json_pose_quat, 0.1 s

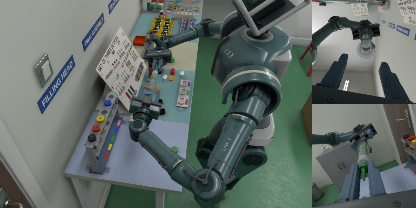R 399 -63 286, 0 100 -1, 98 0 -19, 14. L 396 102 296, -2 -100 0, 98 -1 19, 54. Base. Camera 244 899 991, 12 -72 -69, -99 -16 0
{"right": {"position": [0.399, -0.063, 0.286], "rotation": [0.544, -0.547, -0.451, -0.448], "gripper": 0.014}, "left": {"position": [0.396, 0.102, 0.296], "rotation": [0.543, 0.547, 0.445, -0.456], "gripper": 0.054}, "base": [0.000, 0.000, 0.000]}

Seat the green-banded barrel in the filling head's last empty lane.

{"right": {"position": [0.399, -0.063, 0.287], "gripper": 0.010}, "left": {"position": [0.398, 0.088, 0.290], "rotation": [0.545, 0.545, 0.447, -0.453], "gripper": 0.052}}
